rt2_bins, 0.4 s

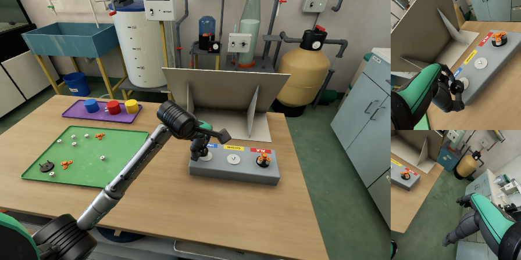R 381 -321 257, -1 0 -100, 100 0 -1, 96, tips 15 -12 123, 21 106 124, 4 106 125, -13 107 122, -28 104 102. L 482 129 95, -1 1 -100, -99 16 2, 22, tips 17 -21 107, 17 -71 108, 7 -45 63, -10 -43 56, -22 -42 51. Base. Head 17 39. Camera 103 25 532, 71 23 -66, 30 -96 -1

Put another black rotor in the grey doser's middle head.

0 128 128 128 128 128 128 0 128 128 128 128 128 128 128 128 128 128 128 128 128 128 128 146 66 124 128 126 177 236 128 128 128 128 128 128 128 128 128 128 128 128 128 128 128 128 128 128 128 128
